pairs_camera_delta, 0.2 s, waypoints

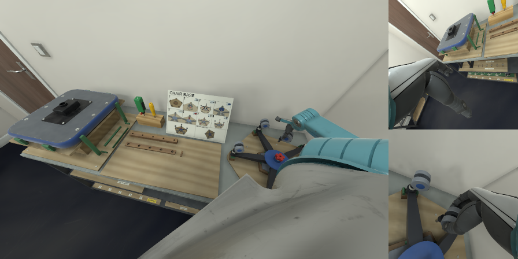R 511 28 725, 1 69 72, 68 -54 51, 40, tips 15 19 124, 21 74 125, 4 75 125. L -538 276 252, 0 67 74, 56 62 -55, 96, tips 15 12 123, 21 -106 124, 4 -106 125. Base. Head -34 48. Camera 720, 0 -67 -74

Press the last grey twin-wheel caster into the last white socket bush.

R: position x=+67 y=+4 z=-4 rotation rx=+0.0 ry=+2.7 rz=+2.3 grip=-14 thumb thumb_x=+2 thumb_y=+26 thumb_z=-7 index index_x=-1 index_y=-18 index_z=-4 middle middle_x=+0 middle_y=-10 middle_z=-3 | L: position x=+0 y=+0 z=+0 | base forward=+0 left=+0 turn_left=+0.0 | head pan=+0.1 tilt=+0.0
